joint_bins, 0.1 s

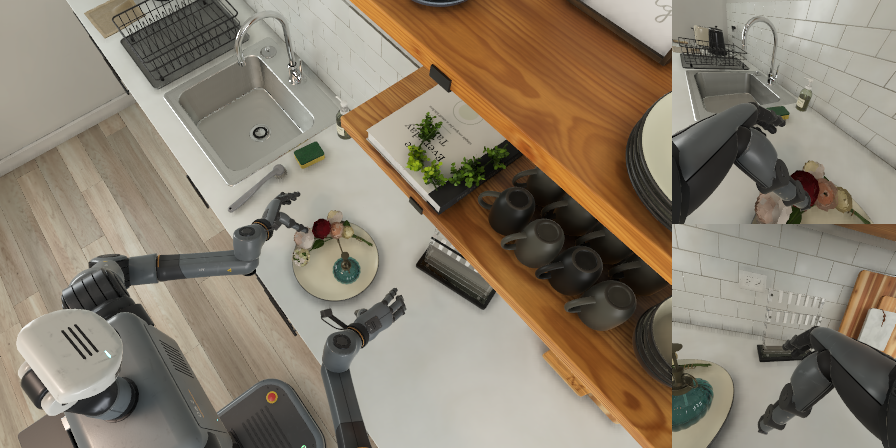R joints 37 40 -80 94 -23 -52 131, 577 -15 1062, 36 40 -84, 92 -26 27, 96, tips 17 -13 122, 29 106 123, 6 106 125, -18 107 121. L joints -8 41 -26 103 -27 -51 144, 562 342 1082, 71 -24 -66, -33 -94 0, 96, tips 17 13 122, 29 -106 123, 6 -107 125, -18 -107 121. Torso joints 934. Camera 317 -306 2348, 22 39 -89, 81 -59 -6

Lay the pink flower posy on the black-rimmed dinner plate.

128 128 128 128 128 128 128 255 128 128 128 128 128 128 128 128 128 128 128 128 126 133 133 135 136 126 123 255 128 128 128 128 128 128 128 128 128 128 128 128 128
